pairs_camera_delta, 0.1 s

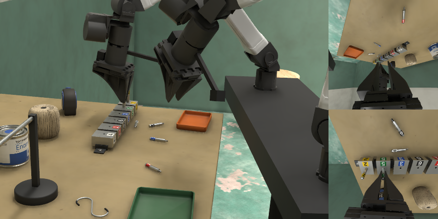R -110 -31 1330, -21 91 36, -27 30 -91, 7. L 22 -28 1074, -41 55 73, -81 15 -57, 24. Camera 461, 4 -95 -32

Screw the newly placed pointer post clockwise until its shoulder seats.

R: position x=+0 y=+0 z=+0 rotation rx=-1.1 ry=+23.9 rz=+8.0 grip=-7 | L: position x=+0 y=+0 z=+0
